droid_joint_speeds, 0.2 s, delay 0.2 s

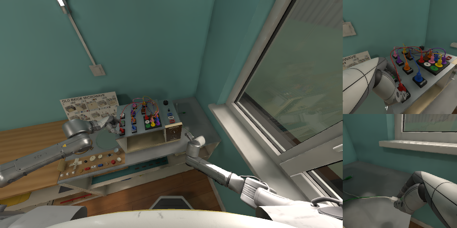R joints 14 21 -57 79 -26 -73 148, 582 -183 823, 50 20 -84, 37 -93 0, 0, tips 17 39 134, 17 63 135, 7 48 68, -11 46 60. L joints 6 71 -38 121 35 -30 68, 531 318 1040, 4 -47 -88, -100 0 -4, 17, tips 15 -27 134, 17 -75 135, 7 -46 78, -11 -45 68. Torso joints 940. Base. Head 0 49. Camera 133 2 1636, 66 0 -75, 0 -100 0

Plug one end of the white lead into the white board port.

[-0.10, 0.33, 0.04, 0.66, -0.24, 0.18, 0.01, 1.00, -0.003, 0.017, -0.008, 0.002, -0.018, -0.008, 0.000, 0.000, 0.000, 0.000, 0.000, 0.000, 0.04, 0.16, 0.06, 0.16, 0.10, -0.07, 0.09, 0.79, 0.000, 0.000, 0.000, 0.000, 0.000, 0.000, 0.000, 0.003, 0.007, 0.000, 0.000, 0.000, 0.004, 0.000, 0.000, 0.00, 0.00, 0.00]
